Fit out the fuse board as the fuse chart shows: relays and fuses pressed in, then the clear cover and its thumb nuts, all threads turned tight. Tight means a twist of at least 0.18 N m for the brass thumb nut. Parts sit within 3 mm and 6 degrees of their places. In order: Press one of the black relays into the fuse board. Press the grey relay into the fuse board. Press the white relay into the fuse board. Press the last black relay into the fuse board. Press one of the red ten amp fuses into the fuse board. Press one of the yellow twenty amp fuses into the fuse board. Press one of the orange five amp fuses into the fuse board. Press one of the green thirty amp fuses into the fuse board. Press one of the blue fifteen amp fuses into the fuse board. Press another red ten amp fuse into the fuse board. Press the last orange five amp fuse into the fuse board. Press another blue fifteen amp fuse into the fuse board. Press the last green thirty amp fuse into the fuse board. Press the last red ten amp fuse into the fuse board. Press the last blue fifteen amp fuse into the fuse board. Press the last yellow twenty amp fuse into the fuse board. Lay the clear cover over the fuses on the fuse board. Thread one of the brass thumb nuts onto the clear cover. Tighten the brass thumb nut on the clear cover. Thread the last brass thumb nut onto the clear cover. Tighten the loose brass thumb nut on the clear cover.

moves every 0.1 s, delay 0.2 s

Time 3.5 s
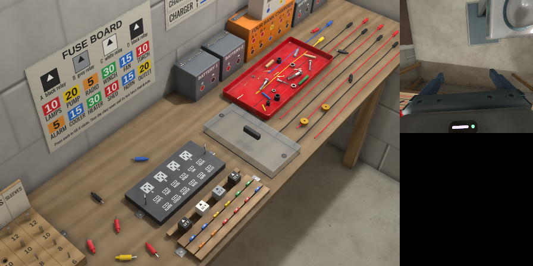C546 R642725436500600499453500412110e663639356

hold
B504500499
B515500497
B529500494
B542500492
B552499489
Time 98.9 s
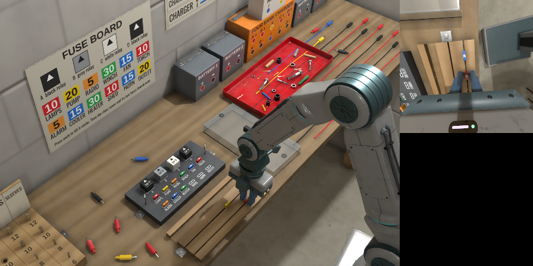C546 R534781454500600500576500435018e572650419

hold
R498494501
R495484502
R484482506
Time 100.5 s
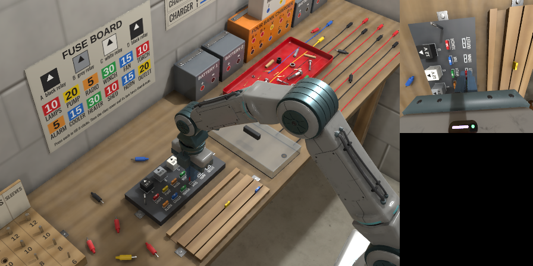C546 R495776470500600500576500435004e552666426

R500501500
R500503500
R500507500
R500510500
R500512500
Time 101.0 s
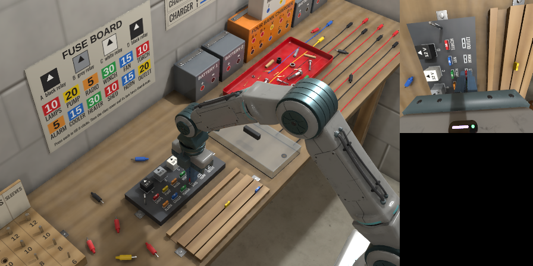C546 R495777470500600500576500435004e552666427

R500515500
R500514500
hold
hold
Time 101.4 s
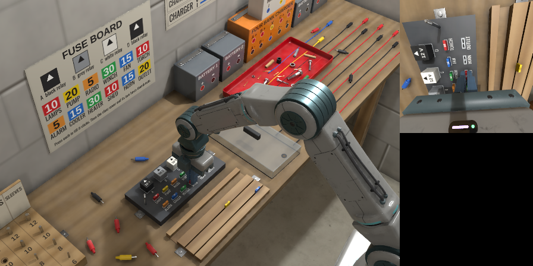C546 R495779469499600500576501435004e551667427

R500505500
R500500500
R500499500
hold
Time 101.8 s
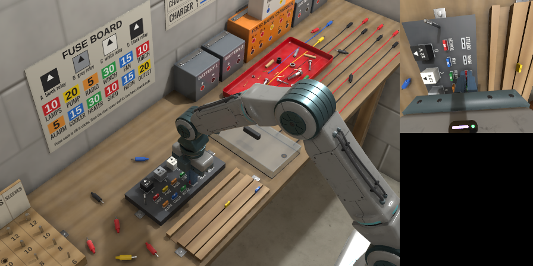C546 R495779469500600500576500435004e551667427

R500499500
hold
hold
hold
R500499500500500500514
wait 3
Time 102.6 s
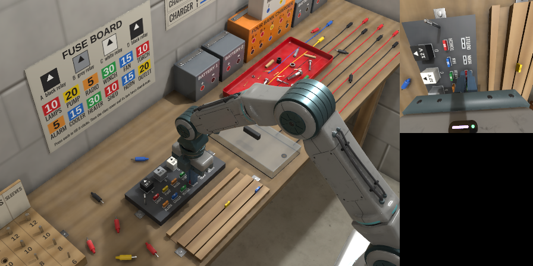C546 R495779469500600500576500435009e551667427

R501495500
R503486500
R514484498
R531491495
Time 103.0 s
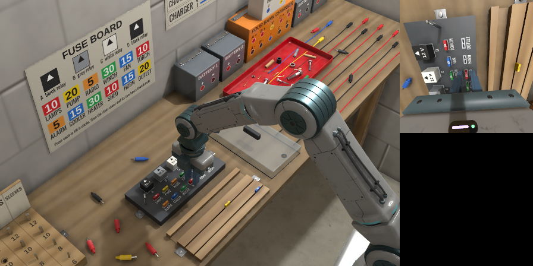C546 R495777469500600500576500435018e551666427

R543497493
R548499493
R548500493
R548500492
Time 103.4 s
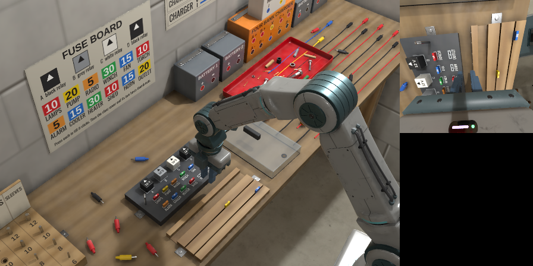C546 R509774467500600500576500435018e559659425

R548500492
R548501493
R542502494
R532503495
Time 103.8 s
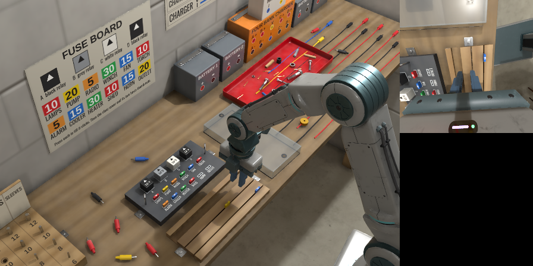C546 R530774465499600500576500435018e571652422

R519504497
R508504499
R502503500
hold
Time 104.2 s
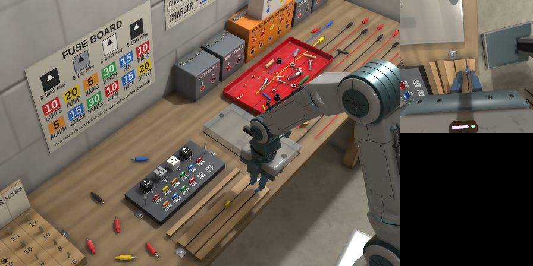C546 R541775463499600500576500435018e578649420

hold
hold
R500506500
R500512500
R499512500
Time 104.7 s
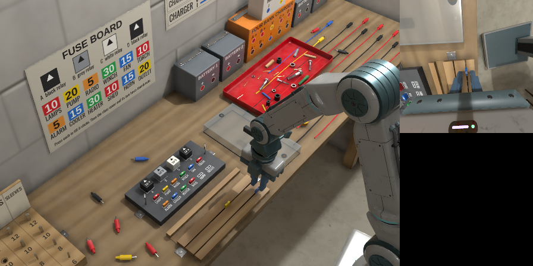C546 R542776463500600500576500435018e578649421

R499508500
R500504500
hold
hold
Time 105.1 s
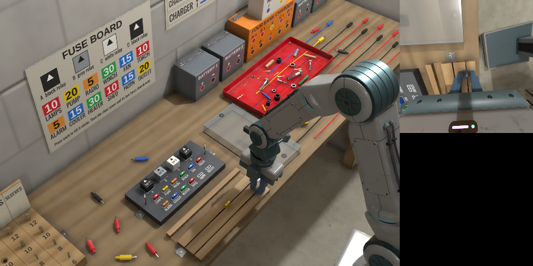C546 R541780463500600500576500435018e575651423

hold
R500500500500500500482
hold
hold
hold
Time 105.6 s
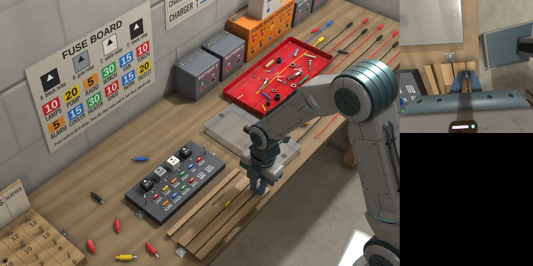C546 R541781463500600500576500435018e575651423

R498494500
R495484501
R483482506
R465488512e484506500
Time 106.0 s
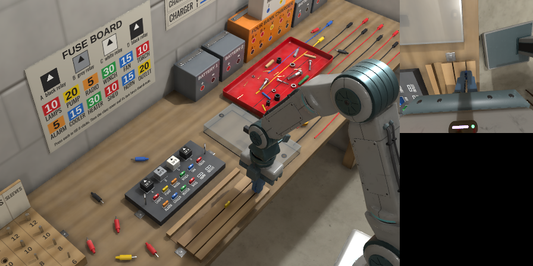C546 R541779463500600499576500435004e575651423

R452496517
R448499518
R449500517
R449501517
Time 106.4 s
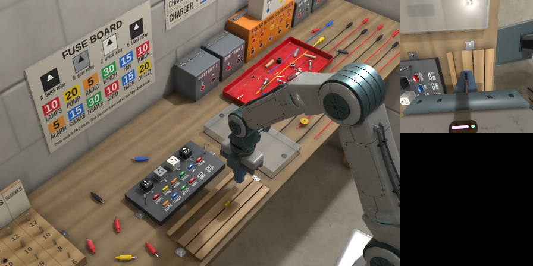C546 R525775468500600500576499435004e570653423

R454501516
R464501513
R478502508
R490505503
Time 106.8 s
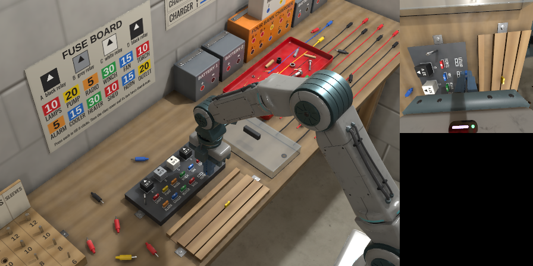C546 R505775475500600500576499435004e558662428

R498504501
hold
hold
hold
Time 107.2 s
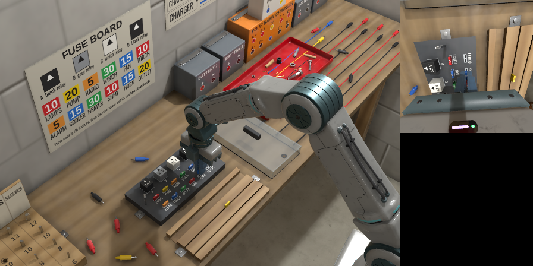C546 R501776476500600500576500435004e555665430

R500502500
R500504500
R500507499
R500509499
R500512500
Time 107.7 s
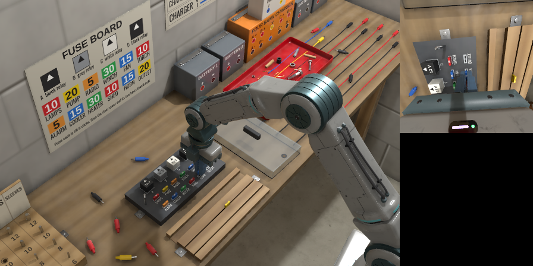C546 R501777476500600500576500435004e555666430

R500515500
R500514500
hold
hold
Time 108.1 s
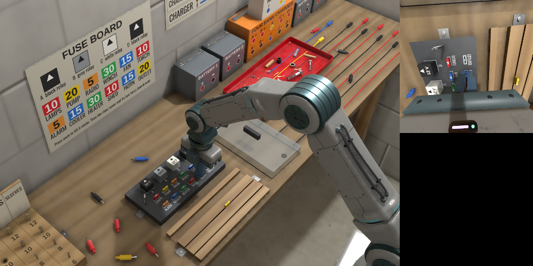C546 R501779476499600500576501435004e554667431

R500505500
R500500500
R500499500
hold
R500499500
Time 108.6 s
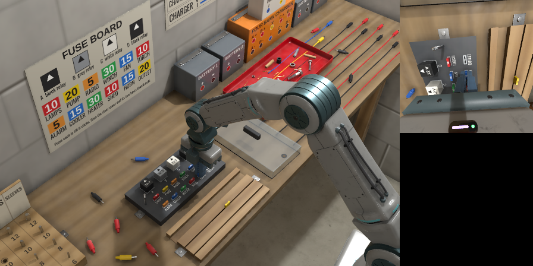C546 R501779476500600500576500435004e554667431

hold
hold
hold
R500499500500500500514
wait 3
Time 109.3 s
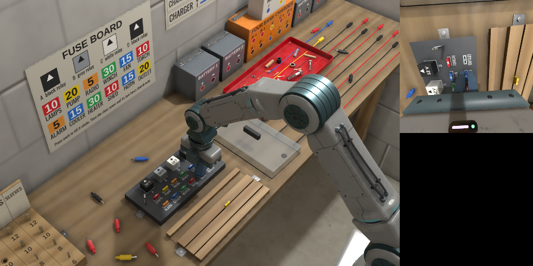C546 R501779476500600500576500435018e554667431

R501495499
R501486498
R507482491
R515485478
R522490468
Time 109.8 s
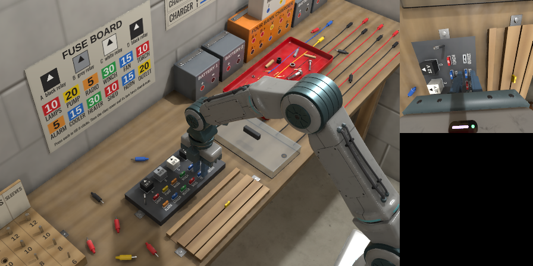C546 R501776476500600500576500435018e555665430

R526495463
R527499462
R526501462
R522504469
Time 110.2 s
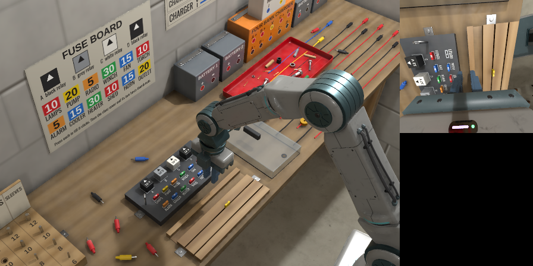C546 R510772464500600500576500435018e562656422

R515509479
R508510489
R503507495
R501504499
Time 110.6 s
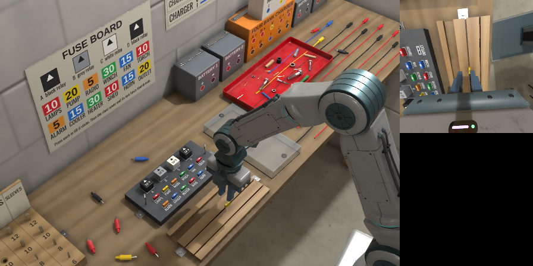C546 R519774451500600500576500435018e568651415

hold
hold
hold
R500506500e494503499
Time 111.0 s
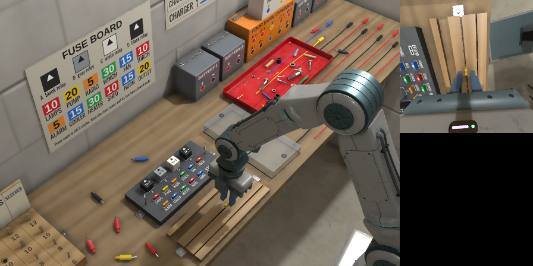C546 R520776450500600500576500435018e567651416

R499512501
R499513500
R500508501
R501504500
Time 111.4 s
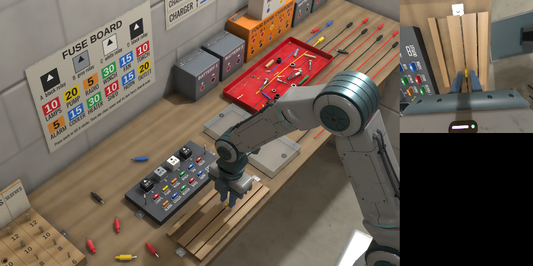C546 R520778450500600500576500435018e565652416

hold
hold
hold
R500500500500500500482
